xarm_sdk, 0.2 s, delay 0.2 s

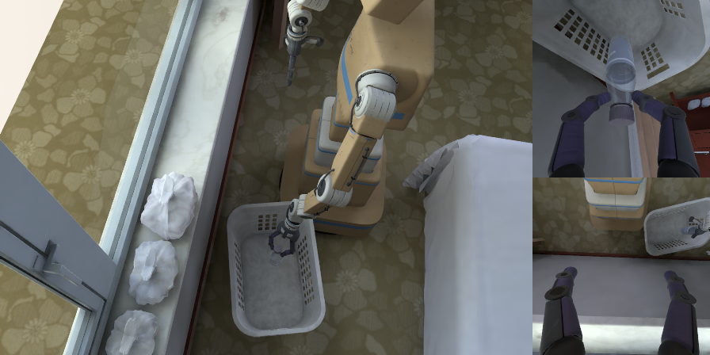R 281 35 993, 0 0 -100, 0 100 0, 126, tips 0 -74 146, 0 74 147. L 224 529 480, 23 44 -87, -89 46 0, 29, tips 0 23 146, 0 -22 146. Camera 261 1077 2261, 3 -43 -90, -99 -16 4
right.set_servo_cartesian([281.4, 34.8, 993.0, -179.9, -0.2, -180.0])
right.set_gripper_position(850)
right.move_thumb(0.0, -74.4, 146.1)
right.move_index(0.0, 73.6, 146.7)
left.set_servo_cartesian([223.5, 528.9, 480.2, 179.9, 29.9, -117.4])
left.set_gripper_position(193)
left.move_thumb(0.0, 22.9, 145.6)
left.move_index(0.0, -22.3, 146.0)

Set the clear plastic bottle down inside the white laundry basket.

right.set_servo_cartesian([282.4, 35.2, 950.1, -180.1, -0.8, -180.0])
left.set_servo_cartesian([223.2, 529.1, 441.4, 180.0, 30.0, -117.4])
left.set_gripper_position(93)
left.move_thumb(0.0, 8.3, 140.4)
left.move_index(0.0, -1.1, 138.2)
